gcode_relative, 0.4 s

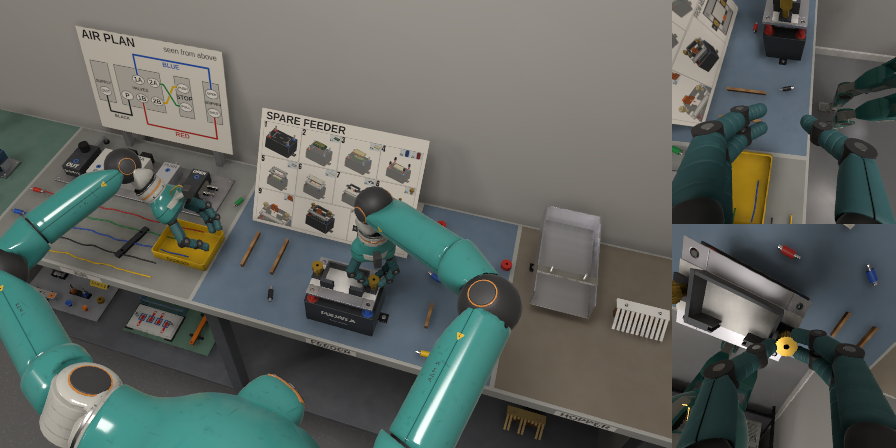R 508 -86 1010, 0 -1 -100, 50 -87 0, 15, tips 0 -16 145, 12 16 146, -12 17 146. L 482 286 1044, 5 -62 -78, -100 -9 1, 37, tips 0 27 145, 12 -27 147, -12 -26 147. Base. Camera -178 -278 2054, 59 23 -77, 33 -94 -3

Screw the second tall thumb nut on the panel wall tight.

T1 G91 G1 X2.6 Y-0.4 Z0.0 A0.0 B-0.6 C-46.6 S0.4
T2 G91 G1 X0.0 Y0.0 Z0.0 A0.0 B0.0 C0.0 S36.8
